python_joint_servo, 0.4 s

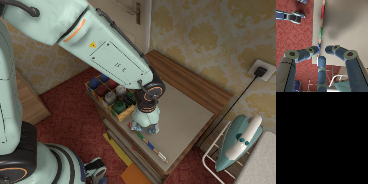R joints 11 9 128 3 35 0, 339 -68 138, 0 0 -100, 97 -24 0, 18, tips 0 -17 147, 15 8 147, -14 8 146. Torso joints 262. Base. Camera 169 -284 684, 35 54 -77, 83 -56 -1
arm.servo_j([0.194, 0.157, 2.237, 0.058, 0.604, 0.003])
arm.gripper.move(0.018)
arm.move_thumb(0.000, -0.017, 0.147)
arm.move_index(0.015, 0.008, 0.147)
arm.move_middle(-0.014, 0.008, 0.146)
torso.move(0.262)
base.move(0.000, 0.000, 0.000)

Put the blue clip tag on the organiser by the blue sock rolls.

arm.servo_j([0.273, 0.212, 2.218, 0.083, 0.569, -0.387])
arm.move_thumb(0.000, -0.017, 0.146)
arm.move_index(0.015, 0.008, 0.146)
